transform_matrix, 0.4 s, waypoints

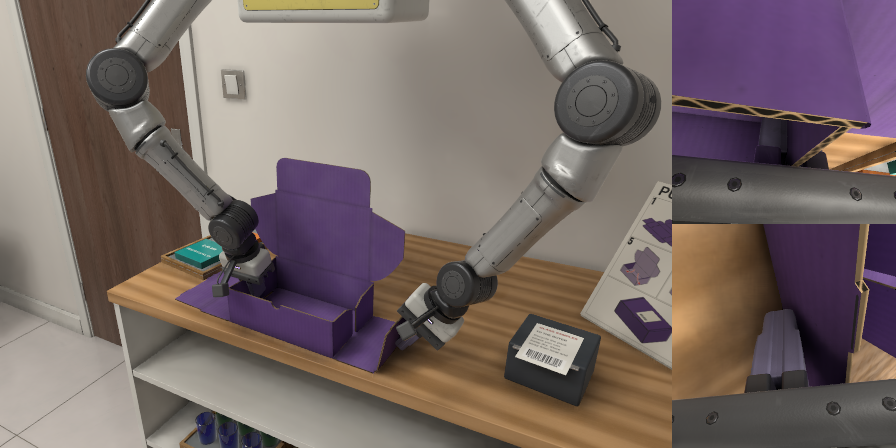R -127 -216 32, 1 57 -82, 2 82 57, 0. L -118 129 35, 28 -1 -96, 2 100 0, 3. Base. Camera -866 -491 581, 80 46 -38, 49 -87 -1
right matrix: -1.000 0.018 0.010 -0.127 0.021 0.820 0.573 -0.216 0.002 0.573 -0.820 0.032; gripper: 0.000
left matrix: -0.961 0.022 0.275 -0.118 0.021 1.000 -0.006 0.129 -0.275 0.000 -0.961 0.035; gripper: 0.003
base: 0.000 0.000 0.000

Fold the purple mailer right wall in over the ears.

right matrix: -1.000 0.016 0.012 -0.127 0.020 0.838 0.545 -0.199 -0.001 0.545 -0.839 0.060; gripper: 0.015
left matrix: -0.961 0.022 0.276 -0.118 0.021 1.000 -0.006 0.128 -0.276 0.000 -0.961 0.034; gripper: 0.000
